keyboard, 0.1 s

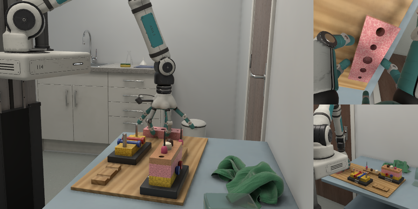R 31 349 1274, 0 100 0, 79 0 61, 122, tips 0 -48 146, 112 -36 129, 25 34 147, -69 95 129, -43 -14 147. Camera 1170, 0 19 98, 100 -2 0

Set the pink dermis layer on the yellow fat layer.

> x24 middle -2 -3 0 little 2 0 0
